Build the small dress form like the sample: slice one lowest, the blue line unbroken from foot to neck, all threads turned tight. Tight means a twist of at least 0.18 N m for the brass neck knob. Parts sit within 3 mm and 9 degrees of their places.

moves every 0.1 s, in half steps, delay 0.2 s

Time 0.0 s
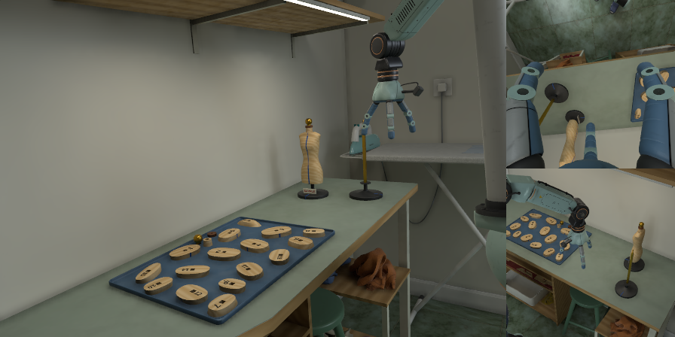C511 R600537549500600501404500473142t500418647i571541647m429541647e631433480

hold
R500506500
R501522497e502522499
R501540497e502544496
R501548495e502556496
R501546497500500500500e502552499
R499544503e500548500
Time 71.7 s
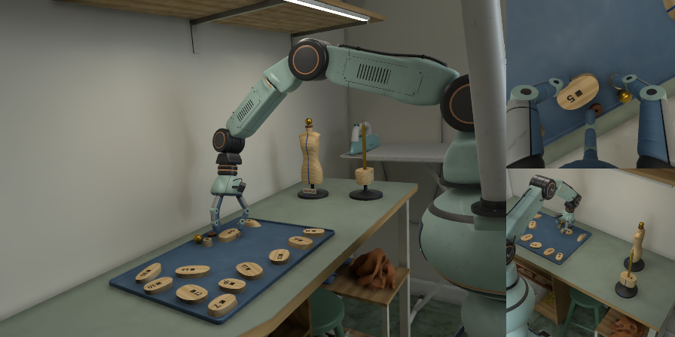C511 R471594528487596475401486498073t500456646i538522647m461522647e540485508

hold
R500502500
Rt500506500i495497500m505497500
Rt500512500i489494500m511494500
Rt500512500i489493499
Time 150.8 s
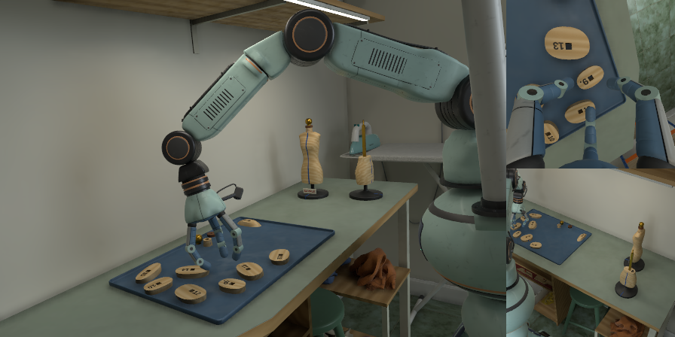C511 R475586452525596486499485401057t500463647i531518647m468518647e531476465

R538548478
R523544487
R510536497
R503524501
R500514500
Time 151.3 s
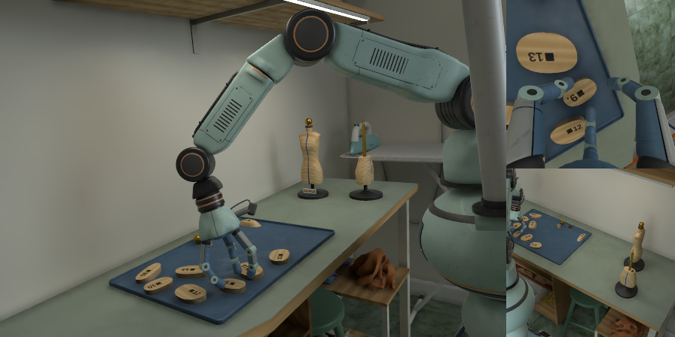C511 R483596448525596486499485401057t500463647i531518647m468518647e530477463

R500506500
hold
Rt500505500i495497500m504498500
hold
Rt500505500
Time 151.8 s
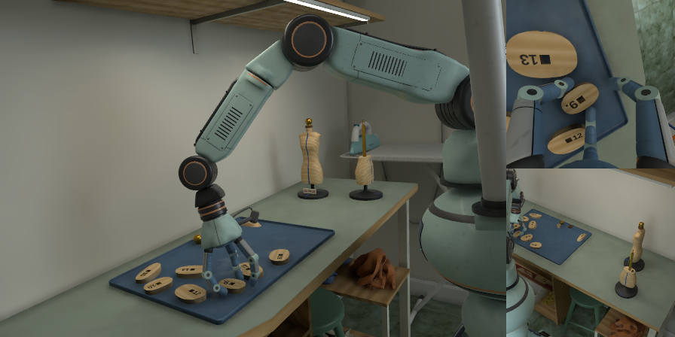C511 R483599448525596486499485401057t500463647i531518647m468518647e529479463

Rt500505500i495497500m504497500
Rt500505500m504497500
Rt500505500m504497500
Rt500504499i496498499m504498499
Rt500505498i495498498m505497498
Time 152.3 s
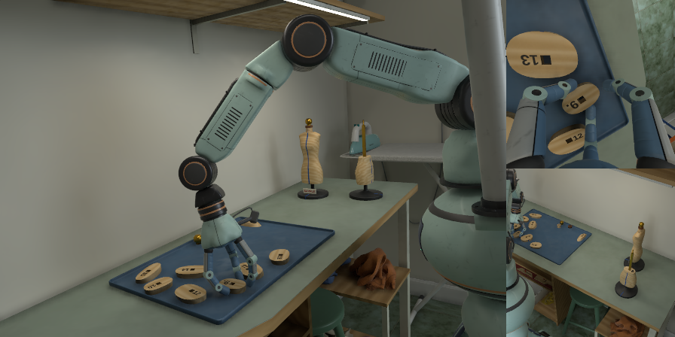C511 R483599448525596486499486401045t500468647i524514647m473516647e529479463

Rt500507498i494497498m507495498
Rm506494498
Rm505494498
Rm504493498
hold
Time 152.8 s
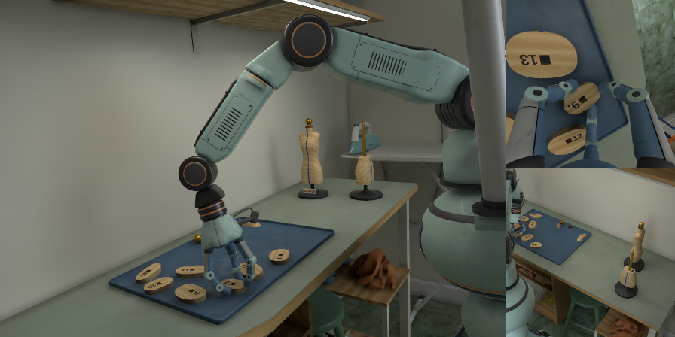C511 R483600448525596486499486401038t500470647i519511645m475517647e529479463

R500494500
R500478500
R509458508
R527440524500502500500
R547436542500506500500
R564446556503510501500
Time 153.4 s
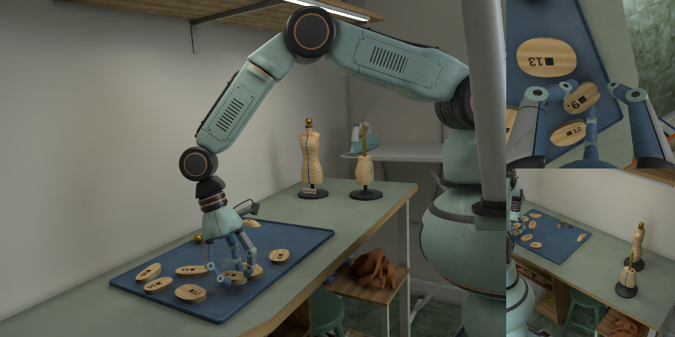C511 R485593449525596486498485401038t500470647i518511645m475517647e531475463

R575458568503512501500
R578466573500512500500
R577472574500514500500
R575474575502514499500
R574476577502514499500m503492498
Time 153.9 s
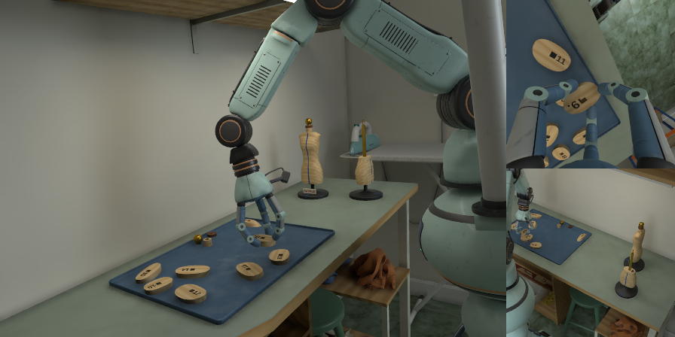C511 R503580467521596484488486402038t500470647i518511645m475517647e545455473

R573478580502516499500
R572478581502516499500
R568476583502516499500
R566476584502516499500
R565478585502516499500
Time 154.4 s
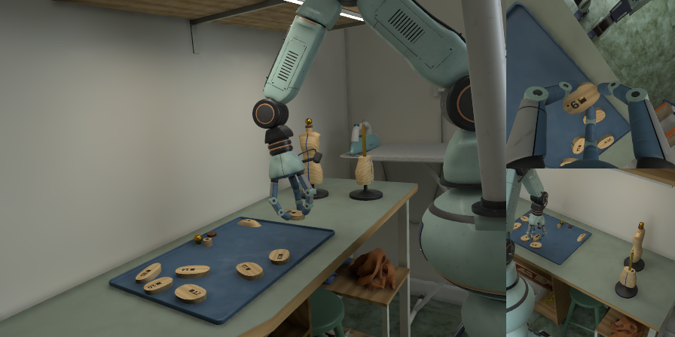C511 R524574489518597481473487405038t500470647i518511645m474516647e559444484

R564478588502516499500
R560478590502516499500
R557476592502516499500
R555476593502518499500
R554476594500518500500
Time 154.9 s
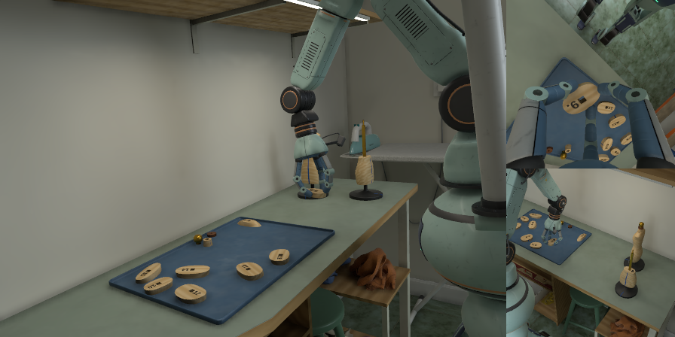C511 R541567513514597479459487410038t500470647i518511645m474516647e573438493

R552474595500516500500
R552474595501516497500
R549474594501516497500
R546472596500516500500
R545472599500516500500
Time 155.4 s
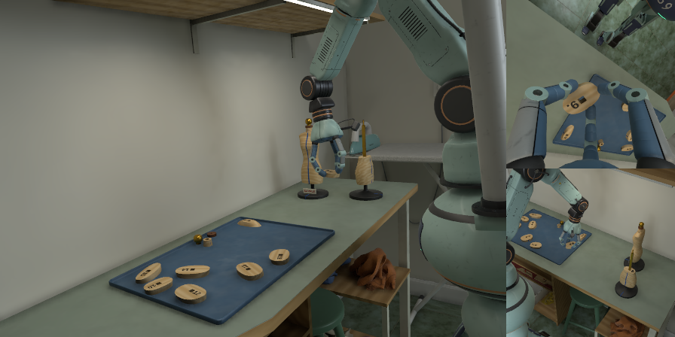C511 R556560539511597477444487418038t500470647i518511645m474516647e582437502

R544472597501516497500
R542470598501516497500
R539468597500516500500
R537466597500514500500
R535464598499514498500
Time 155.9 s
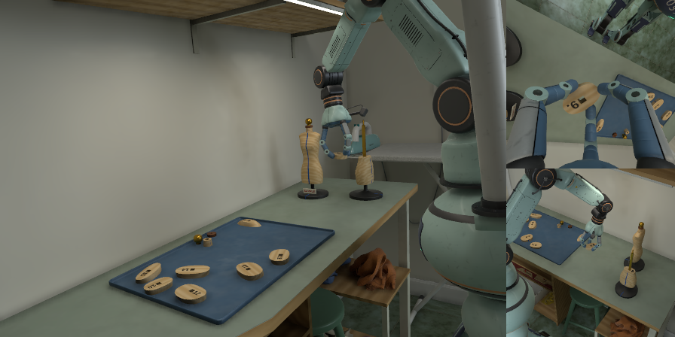C511 R568552566507596475432486428038t500470647i518511645m474516647e588442513

R530462598499514498500
R527456595500514500500
R523448593500512500500
R521440589499512498500
R522432582499512498500
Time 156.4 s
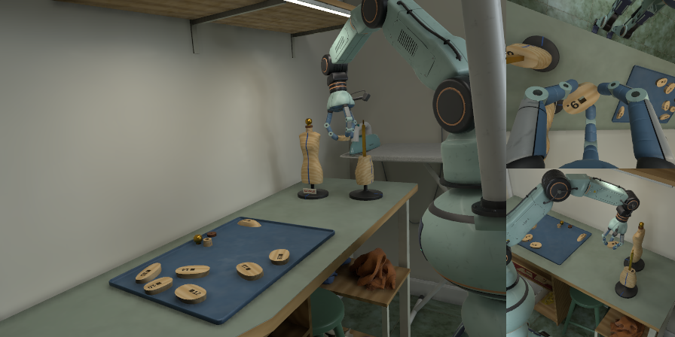C511 R576540592504596473423486438038t500470647i518511645m474516647e593452528

R536436567500512500500
R557454548500510500500
R560472533500506500500
R546486520500504500500
R524496509
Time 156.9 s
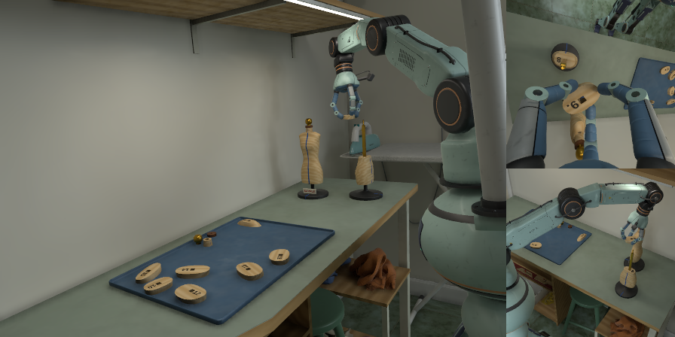C511 R587525611502596472417486446038t500470647i518511645m473516647e599469542

hold
hold
hold
hold
R521504493t500503499m503497499
R541508483499498498500t500501500m501500500
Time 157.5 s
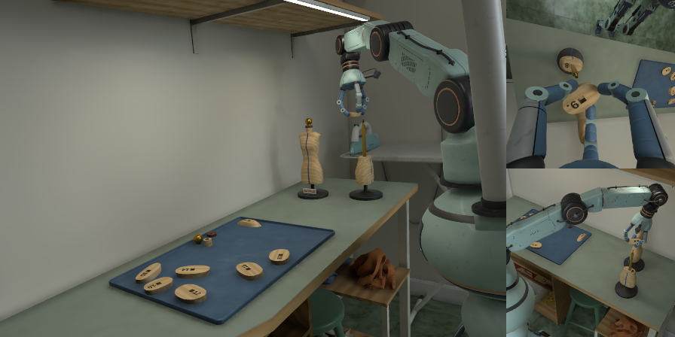C511 R592524613501596472416486447038t500470647i518511645m473516647e602473545

R537508484500496500500t500501500m501500500
R518510492t500501500m500499500
R506512499t500501500
R500516500
R500522500
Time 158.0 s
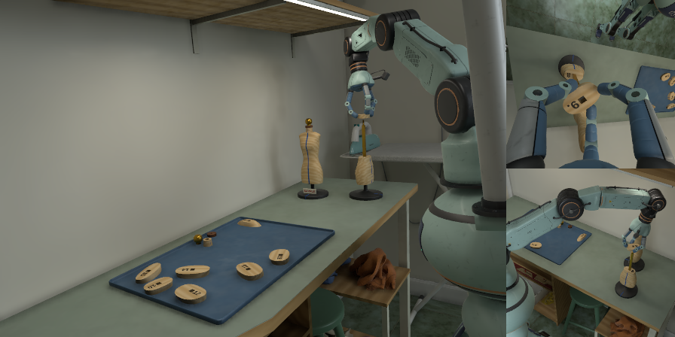C511 R599526610502596472417486446039t500469647i518511645m473517647e605466541

R500526500t500495499i505503500m496501499
R500524500t500492499i512507501m493502499
R500520500502500499500t500492499i512507501m493503499
R500512496516500500500t500498500i509505501m498501500
R500506493531500501500t500502500m501500500
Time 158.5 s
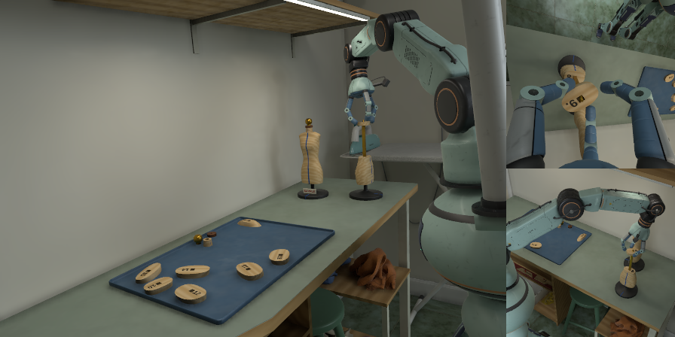C511 R599532610502596472417486446051t500463647i524514645m469518646e605466541

R502504487536500502500
R500508488537500504500
R500510491539500503500
R500512493538502502500
R500514493536502502500
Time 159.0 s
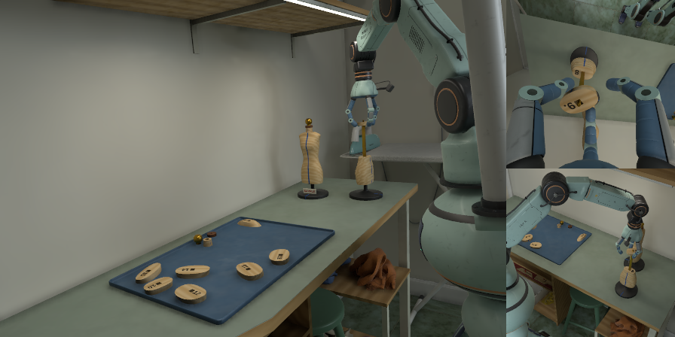C511 R599535609500600500417500444056t500464647i530518646m468518646e604449528

R500516493536500502500t500505500i497498500m505497500
R500518493538500502500m508495500
R499520494535500501500t500505500m504498500
R500514496522500501500t500505500i497498500m504498500
R500506500507502500500t500505500i497498500m503498500
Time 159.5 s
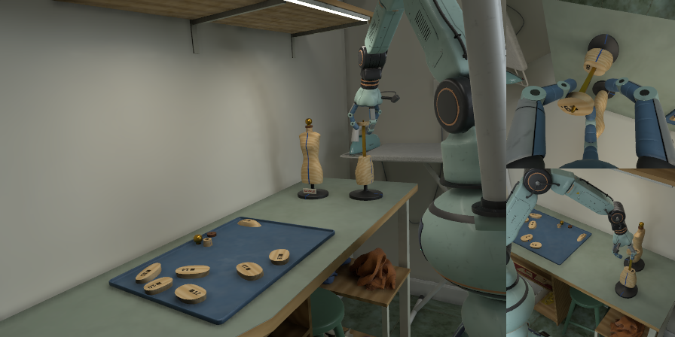C511 R599539607498594534417517448047t500468646i528516646m473515646e604437513

R498502504502516499500
R492502502500530500500t500500501i500500501m499500500
R489500501500536500500t500503499i497498499m503498499
R491500500500538500500t500501500i498499500m501500500
R492500502500538500500t500503499i497498499m504498499
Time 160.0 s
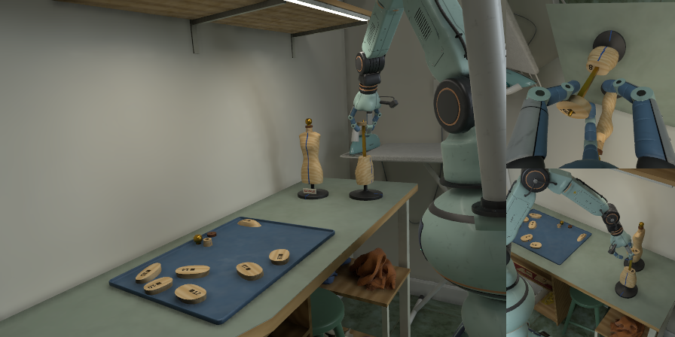C511 R598541608503592540410520462040t500473647i525515646m476514646e603436510

R492500502500538500500t500499501i499500501m500500501
R490500503500538500500i500500501
R490500503500536500500t500498500
R493500504500538500500
R493502504500536500500
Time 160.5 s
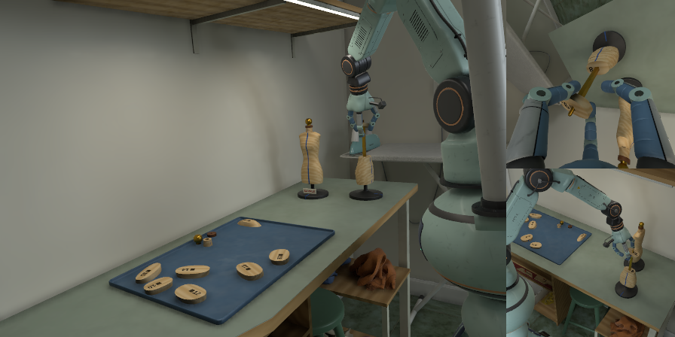C511 R596541608517592536402520496037t500474647i523514647m477513647e599438512

R496512505500522500500
R499526503
R502556499
R499582498
R497592499
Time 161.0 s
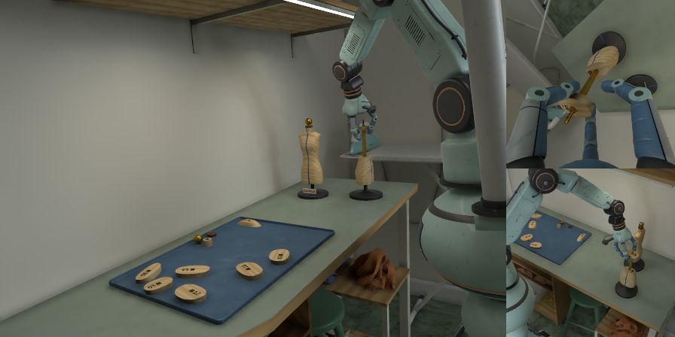C511 R595544609524592532403520516038t500473646i523514647m477513647e596441516

R500588500t500494500i505503500m494503500
R502562499t500491500i508504500m492505500
R500532500i507504500
R500512500t500496500
R500506500
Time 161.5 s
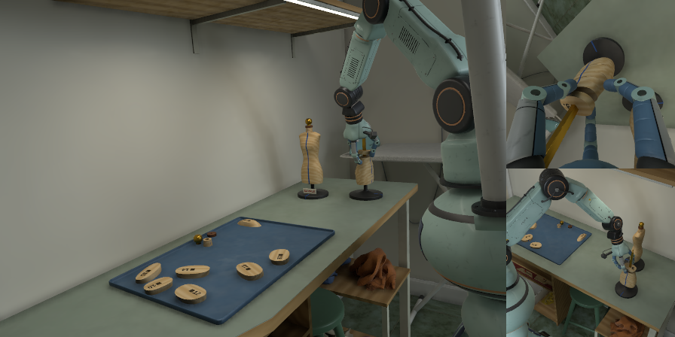C511 R595566609524592532403520516050t500466646i528516647m472516647e593450526

hold
hold
hold
R496494493
R489486485
R480472472
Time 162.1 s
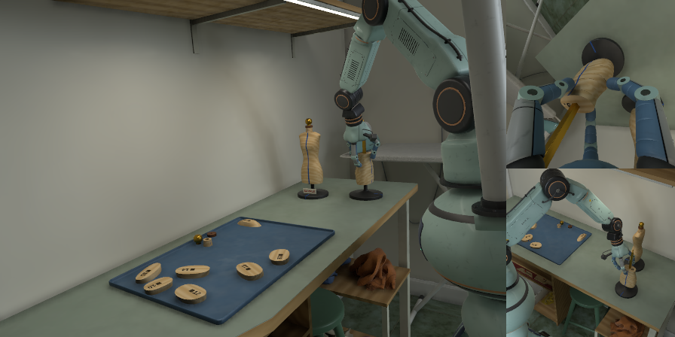C511 R595567609524592532403520516056t500464646i531518647m469518647e593451526

R469462458t500496500i504502500m496502500
R454468439497500499500
R442480427496500500500
R436490419495498503500
R434500416493498504500
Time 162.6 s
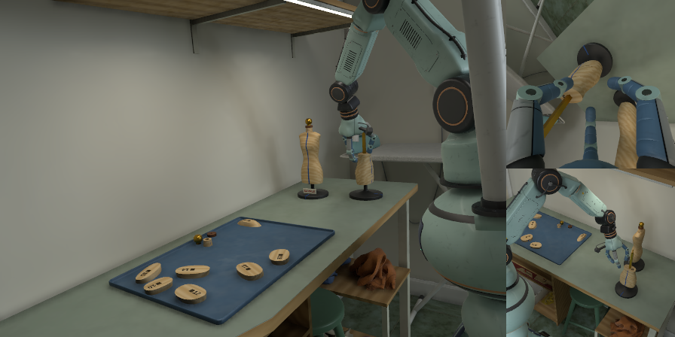C511 R588560599524592532403520516061t500461646i533519647m467519647e591444518

R434508416491500505500
R433510414491500505500
R433512414491498505500
R433514414491498505500
R435516415490498506500
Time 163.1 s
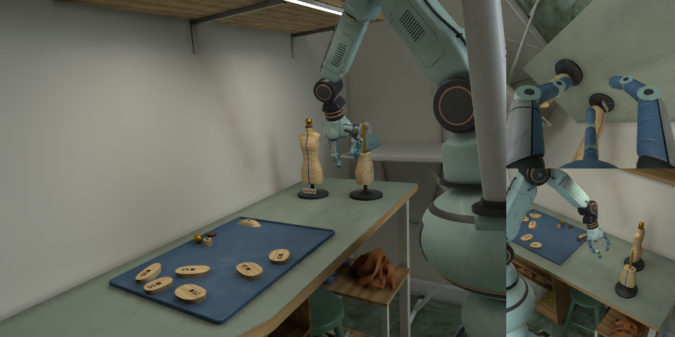C511 R569560576521594527403517514064t500460646i535520647m465520647e585438506

R435516415490498506500
R437516414490498506500
R434518413490498506500
R436518412490498506500
R437518414490498506500
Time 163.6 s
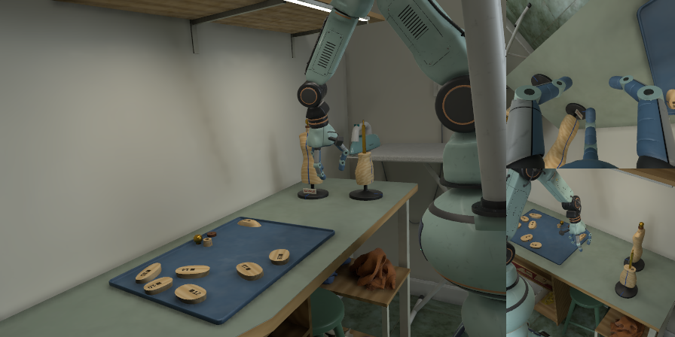C511 R551564551516597520402514511064t500460646i535520647m465520647e579437498

R437518414489498509500
R436518412489498509500
R436516412488498507500
R435516415488498507500
R434516416489498509500
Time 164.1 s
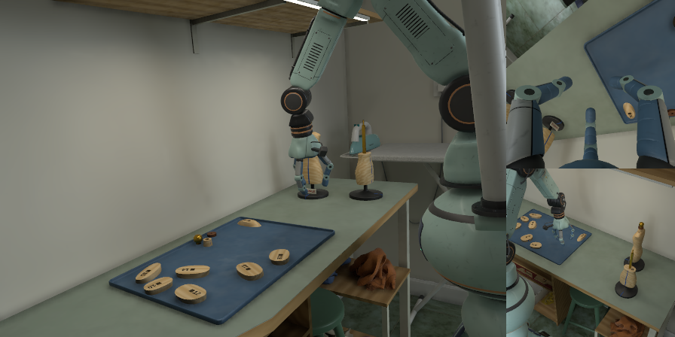C511 R534569527510599511401509508064t500460646i535520647m465520647e572438491

R432516417489498509500
R427514417489498509500
R424514419489498509500
R421512423489498509500
R419510427489498509500
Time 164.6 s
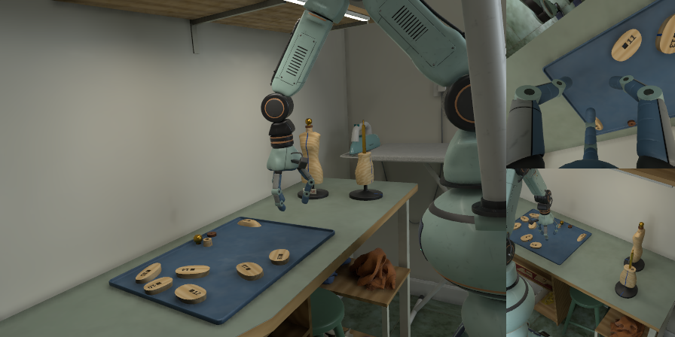C511 R516573503504600502400504506064t500460646i535520647m465520647e563441485

R415508431489498509500
R410506436489498509500
R406504441489498509500
R403502447489498509500
R400500454491498508500
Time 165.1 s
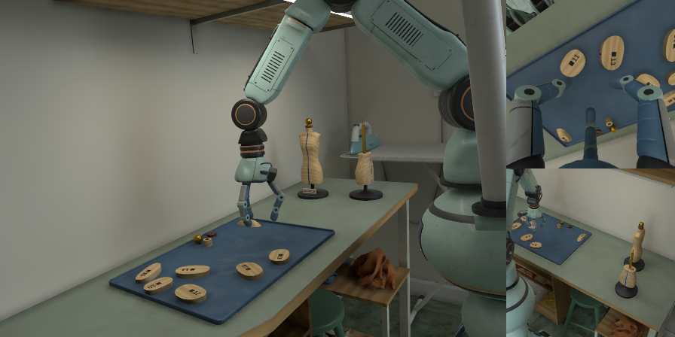C511 R493575483498600493400498504064t500460646i535520647m465520647e552448479

R397500457491498508500
R397502460491498508500
R396506463491498508500
R397512464491498508500
R399518468491500508500
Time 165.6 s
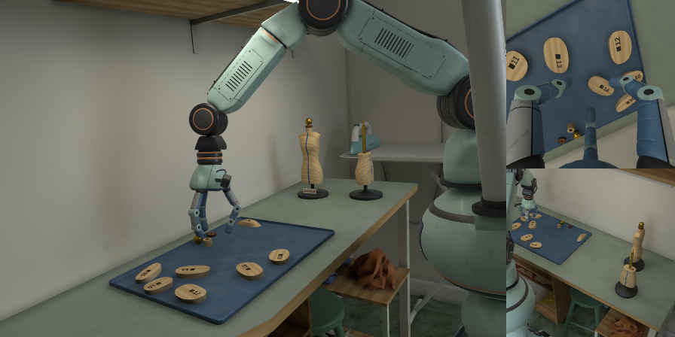C511 R466575469492598484400492502064t500460646i535520647m465520647e540461474

R409530469493500508500
R424538472495498507500
R450536480494500506500
R473526490
R489514497499500503500
